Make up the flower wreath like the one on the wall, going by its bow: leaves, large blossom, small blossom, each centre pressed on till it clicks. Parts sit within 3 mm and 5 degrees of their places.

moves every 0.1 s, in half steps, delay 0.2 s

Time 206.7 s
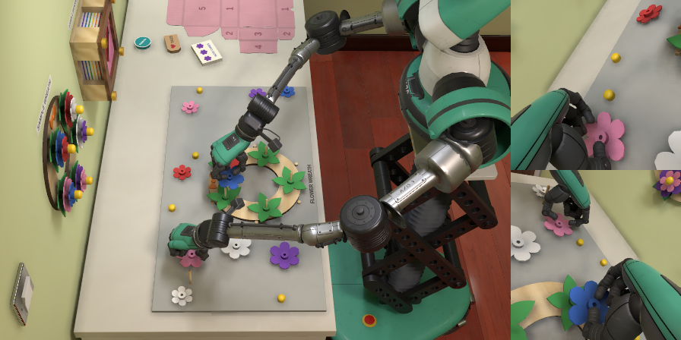C551 R485854533501600500412501452006t518531606i518558608m506544570r490541562l478539557e549799617 L462866487500600500584500446016t517475606i517431608m506457574r490460566l479461560e558789455

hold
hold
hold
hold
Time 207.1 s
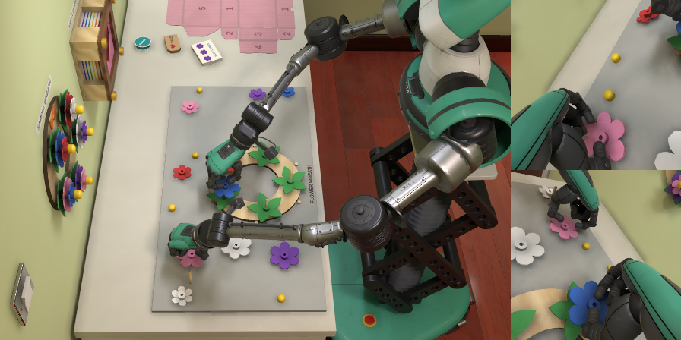C551 R483857531500600500414500450006t518531606i518558608m506544570r490541562l478539557e549799615 L463866487500600500584500446016t517475606i517431608m506457574r490460566l479461560e558789455

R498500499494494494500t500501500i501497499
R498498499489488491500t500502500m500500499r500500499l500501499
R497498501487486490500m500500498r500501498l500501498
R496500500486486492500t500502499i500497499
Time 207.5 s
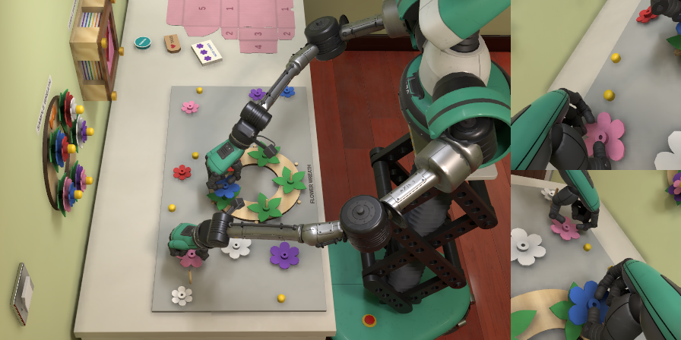C551 R483857531503600496416501446004t518531606i519557607m506544570r490541562l478539557e550799616 L463866487500600500584500446016t517475606i517431608m506457574r490460566l479461560e558789455

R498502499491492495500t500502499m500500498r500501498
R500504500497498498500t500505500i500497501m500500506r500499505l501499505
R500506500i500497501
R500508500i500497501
